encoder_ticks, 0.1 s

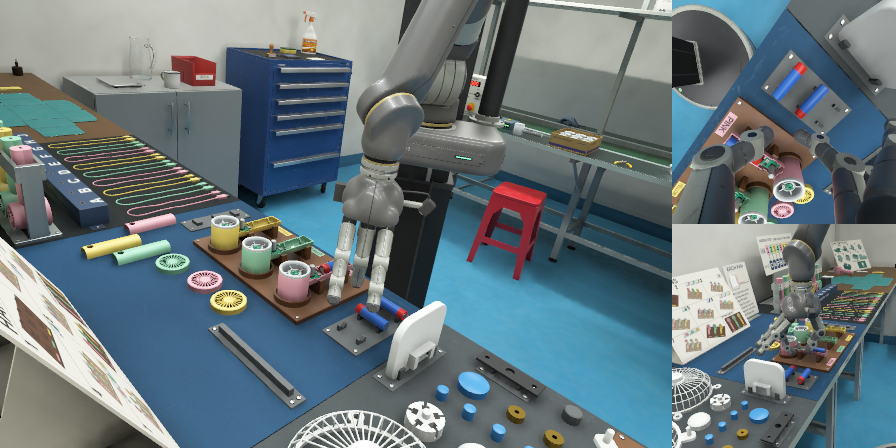R joints -18 31 -31 130 29 30 -51, 467 -79 79, 3 -2 -100, 100 3 3, 27, tips 0 -26 176, 30 125 157, 0 24 178, -30 123 159. Torso joints 810. Base. Camera 1206 -52 502, -90 -10 -42, -16 98 12
1843,2400,1690,3522,2373,2385,1463,27,0,-26,176,30,125,157,0,24,178,-30,123,159,810,0,0,2048

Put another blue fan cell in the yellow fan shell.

1808,2420,1662,3498,2386,2419,1552,26,0,-26,176,30,124,158,0,24,178,-30,125,157,810,0,0,2048
